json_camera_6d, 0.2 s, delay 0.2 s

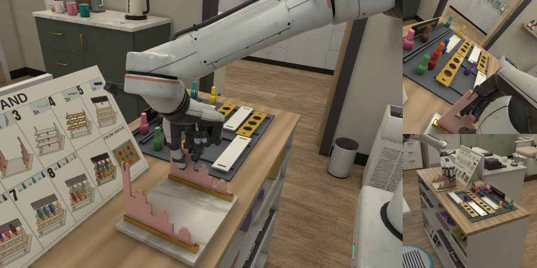R -34 57 747, -2 85 53, 50 -45 74, 17, tips 21 47 176, 33 85 178, 9 85 178, -14 57 88, -31 55 81. Base. Camera 509, 4 -87 -49
{"arm": {"position": [-0.034, 0.057, 0.747], "rotation": [-0.869, -0.274, 0.413, 0.495, -0.453, 0.742], "gripper": 0.017, "thumb": [0.021, 0.047, 0.176], "index": [0.033, 0.085, 0.178], "middle": [0.009, 0.085, 0.178], "ring": [-0.014, 0.057, 0.088], "little": [-0.031, 0.055, 0.081]}, "base": [0.000, 0.000, 0.000]}

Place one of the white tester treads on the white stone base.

{"arm": {"position": [-0.019, 0.003, 0.728], "rotation": [-0.899, -0.251, 0.359, 0.437, -0.467, 0.768], "gripper": 0.045, "thumb": [0.021, 0.032, 0.176], "index": [0.033, 0.101, 0.178], "middle": [0.009, 0.101, 0.178], "ring": [-0.014, 0.057, 0.093], "little": [-0.030, 0.056, 0.084]}, "base": [0.000, 0.000, 0.000]}
